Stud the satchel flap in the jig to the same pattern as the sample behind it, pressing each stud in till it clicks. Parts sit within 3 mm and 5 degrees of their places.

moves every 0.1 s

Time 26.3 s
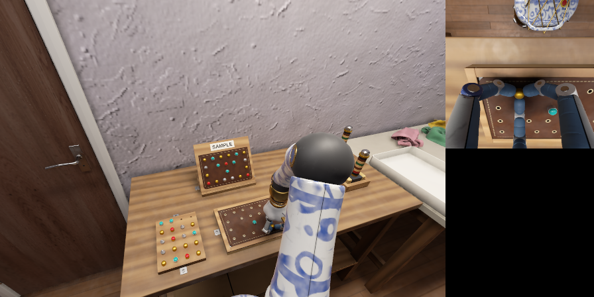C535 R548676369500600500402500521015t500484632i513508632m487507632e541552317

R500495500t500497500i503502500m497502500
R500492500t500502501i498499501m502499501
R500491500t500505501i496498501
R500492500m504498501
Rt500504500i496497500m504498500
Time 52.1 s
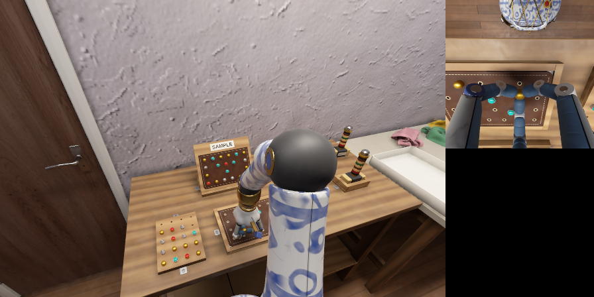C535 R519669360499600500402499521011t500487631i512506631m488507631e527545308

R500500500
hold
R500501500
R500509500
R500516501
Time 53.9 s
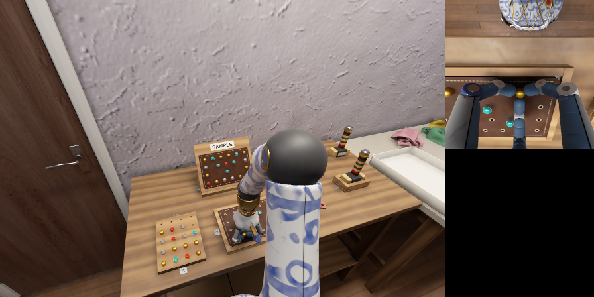C535 R519675361500600500402500521018t500483632i515508632m485508632e527547312

R500492500t500505501i496499501m504499501
R500493500t500505500
R500495500t500505500i495498500m504497500
Rt500505500i495497500m504497500
Ri495497500m504497500
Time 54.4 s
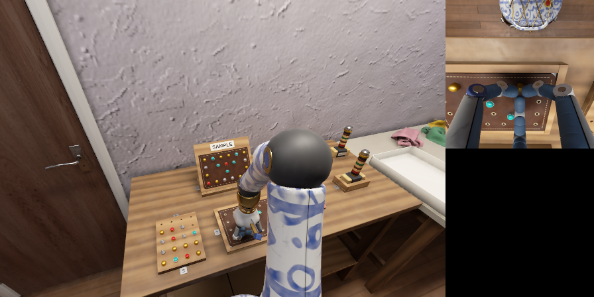C535 R519672361500600500402500521006t500490633i509506633m490506633e527546310

R500501500t500505500i495497500m505497500
R500503500t500504500i496497500m505497500
R500506500t500501499i499499498m501499499
R500510500t500503498i495497496m504498497
R500515500
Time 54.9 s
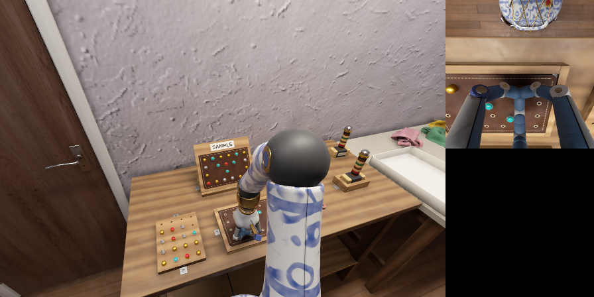C535 R519674361500600500402500521000t500493632i507504632m492504632e527547312

R500514500t500507497i491494495m509495495
Rt500510496i486492492m513493492
Rt500510495i485491491m514492491
R501512500
R501510500
R501499500t500503498i491495495m509495495
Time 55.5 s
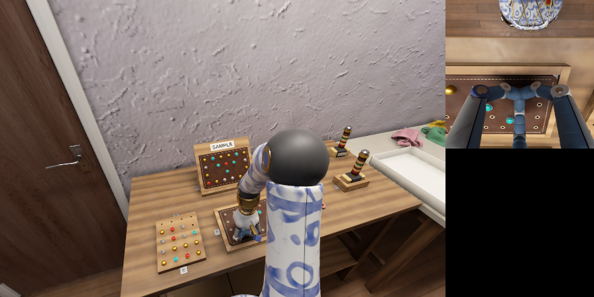C535 R519674361500600501402500521000t500495631i507504631m493504631e527547312

R498488500t500493501i502501500m498502500
R487484502t500486502i510506500m490506500
R473487503t500487502i511506501m490507501
R460493507t500491501
R451496508
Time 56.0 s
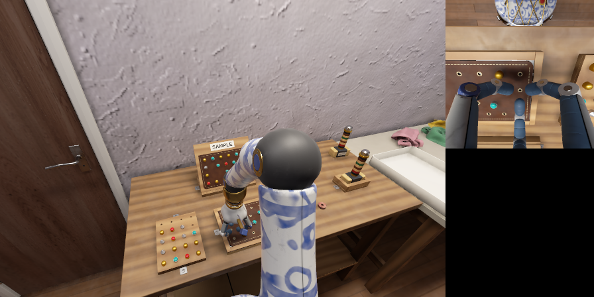C535 R508669362500600500402500521022t500480633i516509632m484509632e523545309

R448498508m498501500
R447500507500500500500
R447500507
R447500508
R448501508
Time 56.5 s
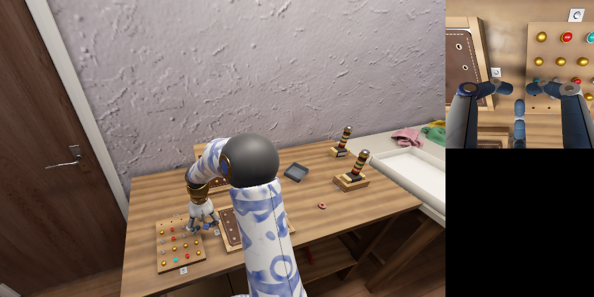C535 R476668366500600499402501521025t500479633i517510633m482510632e510550315

R450503507
R457504506
R467503505
R482502502
R494501500
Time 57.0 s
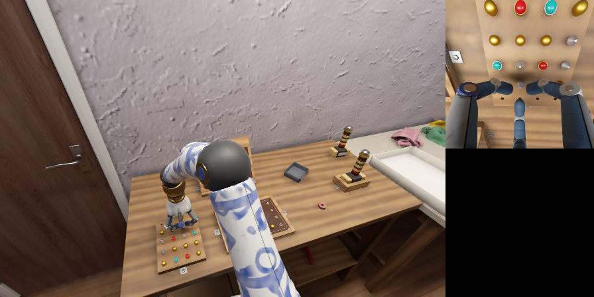C535 R459670368500600499402500521025t500479633i517510633m482510632e500557319

hold
hold
R501509501
R501518501
R500518500
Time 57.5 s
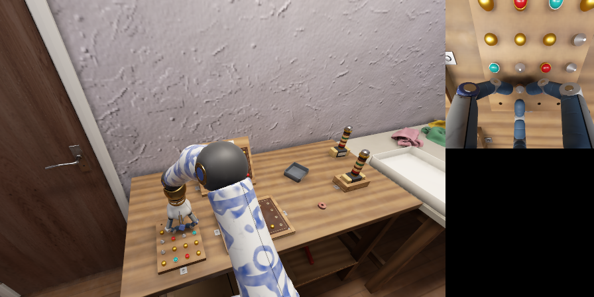C535 R459675368500600499402500521025t500479633i517510633m482510632e499559321

R500512499t500504500i497499500m502499500
R501506500t500506500i495497500m504498500
R501503500
R500501500t500504500i495497500m504498500
Rt500504500i496497500m504498500
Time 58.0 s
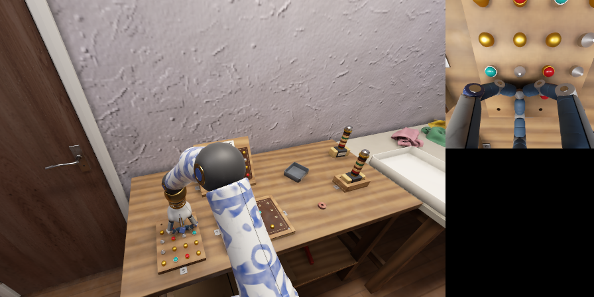C535 R458677368500600500402500521014t500485633i512507633m486508633e498560322

Rt500504500i498499500m504498500
Rt500502498i496498497m504498497
Rt500505495i491495492m509495493
Rt500508493i487492489m513492490
R500497500m512493491
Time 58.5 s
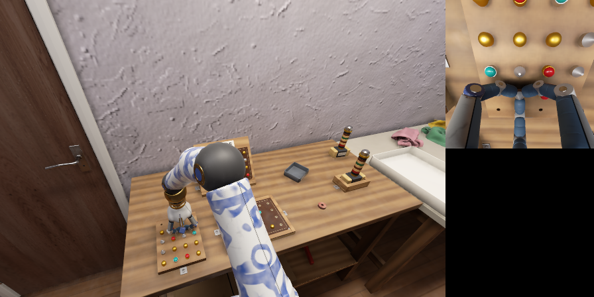C535 R459677368500600500402500521011t500487631i511506631m488507632e498560322

R500493500
R500486500i488494492
R502480500
R513482500
R526488499
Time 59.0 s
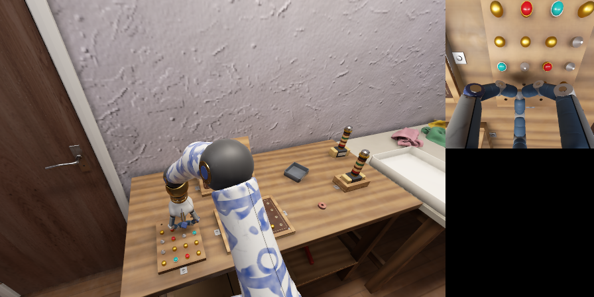C535 R461670368500600500402500521011t500487631i511506632m488507632e501556319

R539493499
R546496498
R549498498
R550499498
R550499498
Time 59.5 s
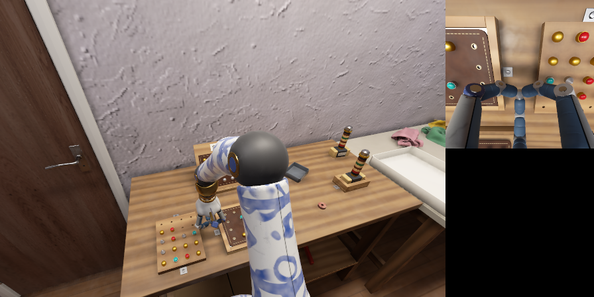C535 R488668368499600500402499521011t500487631i511506632m488507632e514550315

R550499498
R550500499
R550501499
R550500499
R550500498
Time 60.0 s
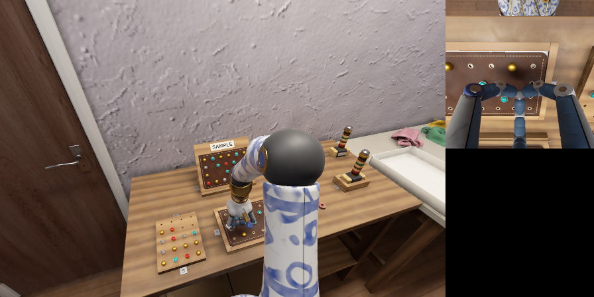C535 R516668367500600500402500521011t500487631i511506632m488507632e526547312

R549501498
R548502499
R541503499
R531503499
R517501499
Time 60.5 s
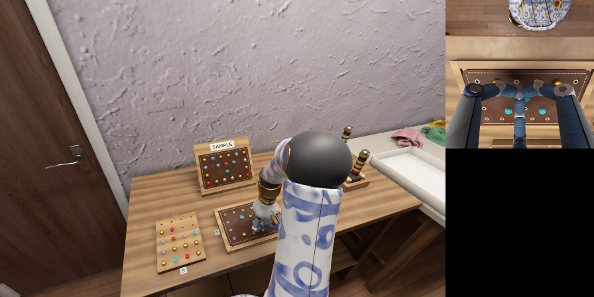C535 R538669367500600500402500521011t500487631i511506632m488507632e535547311

hold
R500500500
hold
R500502500
R500509500e498504506
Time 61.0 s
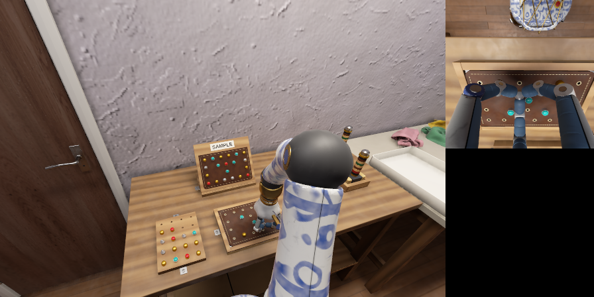C535 R539670367500600500402500521011t500487631i511506632m488507632e536547311

R501517500e499507511
R500517500e500507511
R500512499
R500506499
R500502500
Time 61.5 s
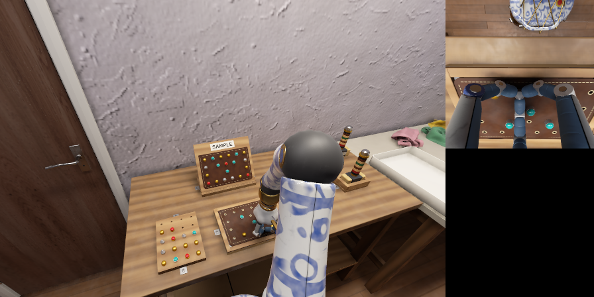C535 R539677367500600500402500521011t500487631i511506632m488507632e535550316

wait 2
Rt500504498i494496496m506496496
Rt500501500i499500500m501500500
R500499500t500499500i501500500m499500500
Rt500498500i501501500m499501500
Rt500498499i502501499m498501499
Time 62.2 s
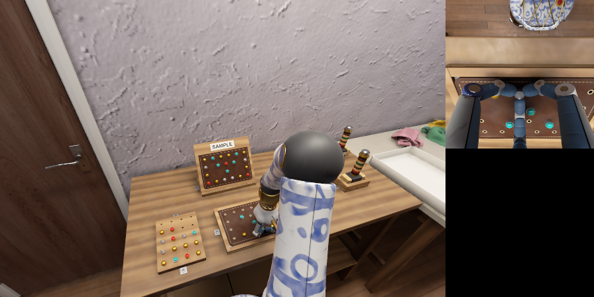C535 R539676367500600500402500521014t500485632i513507632m486508632e535550316

R500499500t500497499m498501499
R500495500t500496500i505503500m496502500
R500492500t500502501i498499501m501499501
R500490500t500504501m503498501
R500489500t500505501
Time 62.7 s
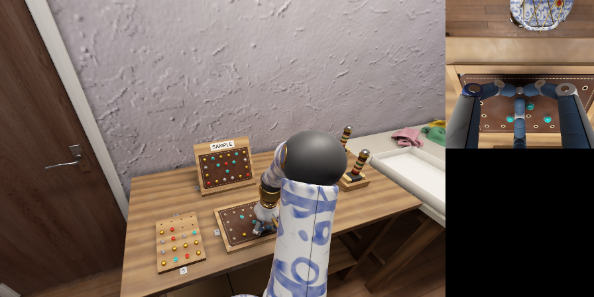C535 R539673367500600500402500521014t500485632i513507633m486508632e535548314

R500493500t500504500i496498500m504498500
Rt500504500i496498500m504498500
Rt500504500i496498500m504498500
Rt500504500i496498500m504498500
R500503500t500504500i496497500m504497500
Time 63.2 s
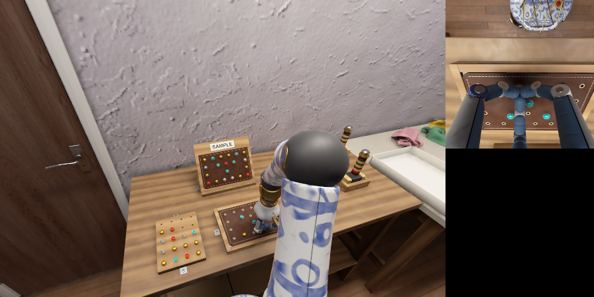C535 R539672367500600500402500521003t500491632i508505633m491506632e535548313

R500506500t500505500i496497500m504497500
R500510500m504497500
R500513500t500502498i496498497m503498497
R500513500t500504497i494496495m505497496
Ri494496496
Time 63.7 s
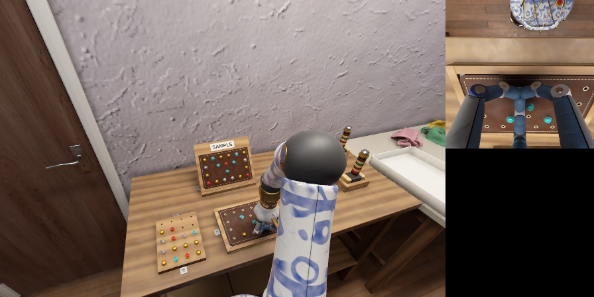C535 R539674367500600501402500521001t500492631i507504632m492505631e535549315

Rt500504499
Ri494496498
R500509501t500503500i495497499m504498499
R500500500t500501500i498499500m502499500
R498490500t500499500i501500500m499500500
R487486500t500498499i501501499m498501499
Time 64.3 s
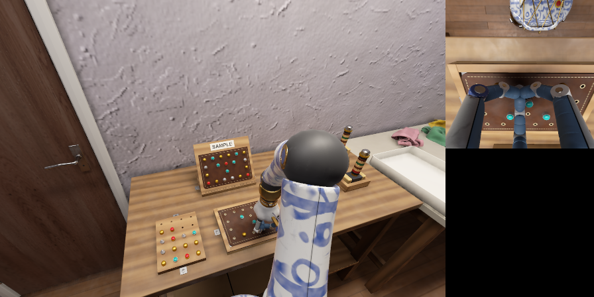C535 R538671366500600500402500521002t500492631i507504632m492505631e535548313

R474488500t500492500i507504500m493504500
R462494500t500489501i510505501m491505501
R455497500i509505501
R452498500t500495501
R451499500
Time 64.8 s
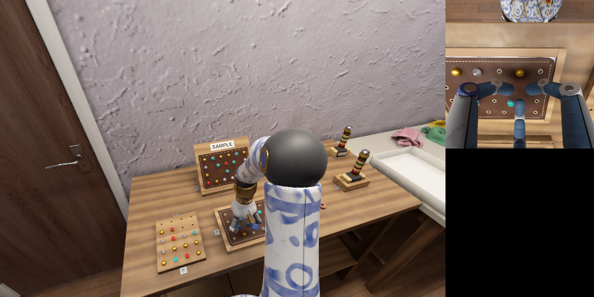C535 R515668366501600500402501521023t500480632i517510632m483510632e526546311

R451499500
R451499500t500499500
R451500500
R451500500
R451500500
